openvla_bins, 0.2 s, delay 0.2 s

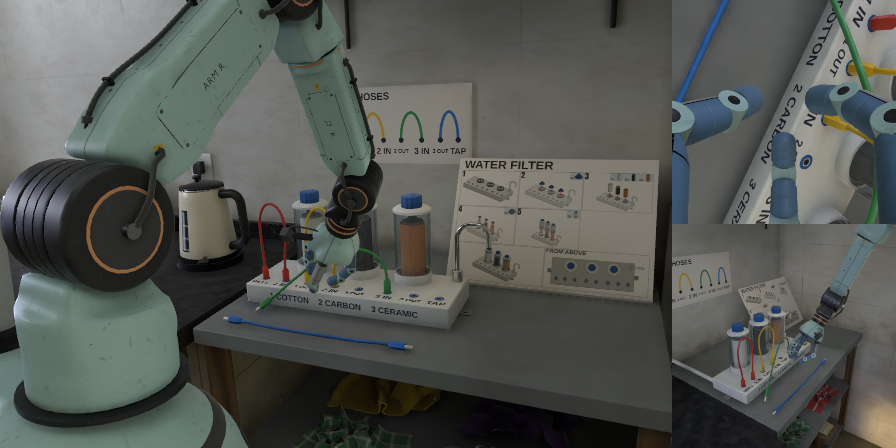R -32 106 1101, -27 67 69, 38 -58 72, 32, tips 0 -24 147, 21 12 147, -21 12 147. Base. Camera 495, -6 -96 -27

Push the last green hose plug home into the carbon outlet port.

106 141 151 124 137 158 57 128 128 128 128 128 128 128 128 128 128 128 128
